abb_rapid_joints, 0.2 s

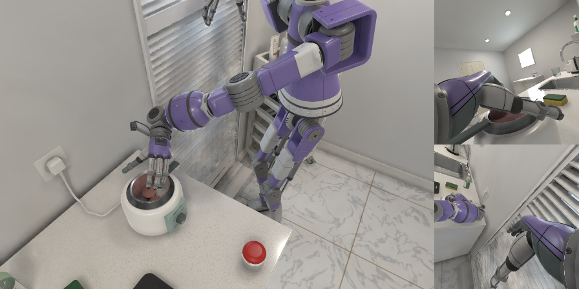R joints 161 23 -103 123 -71 75 -85, 294 10 1328, 0 0 -100, 100 0 0, 96, tips 15 -12 123, 21 106 124, 4 106 125, -13 107 122. L joints 83 18 -109 43 23 -102 140, 598 383 1038, 30 68 -67, 18 -73 -66, 67, tips 87 15 97, 21 -64 126, 4 -72 125, -12 -58 121. Torso joints 537. Camera 522 907 1675, -15 -70 -70, -98 22 0
T_ROB_R: MoveAbsJ [160.7,22.8,-103.4,122.9,-70.8,75.1,-85.2], vmax, fine, tool0;
T_ROB_R: g_MoveTo 96.0;
T_ROB_R: Set_thumb [15.0,-12.0,123.1];
T_ROB_R: Set_index [21.1,105.7,124.2];
T_ROB_R: Set_middle [4.0,106.3,125.3];
T_ROB_R: Set_ring [-12.5,106.7,121.6];
T_ROB_L: MoveAbsJ [82.6,17.8,-109.0,42.8,23.1,-102.4,139.5], vmax, fine, tool0;
T_ROB_L: g_MoveTo 67.2;
T_ROB_L: Set_thumb [86.7,14.5,97.4];
T_ROB_L: Set_index [21.1,-63.8,125.8];
T_ROB_L: Set_middle [4.0,-71.6,125.4];
T_ROB_L: Set_ring [-12.2,-57.9,121.4];
Set_torso [537.3];

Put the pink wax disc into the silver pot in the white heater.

T_ROB_R: MoveAbsJ [160.8,22.8,-103.4,122.9,-70.8,75.2,-85.2], vmax, fine, tool0;
T_ROB_L: MoveAbsJ [87.3,27.7,-106.9,64.6,25.6,-107.7,145.2], vmax, fine, tool0;
T_ROB_L: g_MoveTo 67.5;
T_ROB_L: Set_thumb [87.2,14.8,98.0];
T_ROB_L: Set_middle [4.0,-71.5,125.4];
T_ROB_L: Set_ring [-12.2,-57.7,121.3];
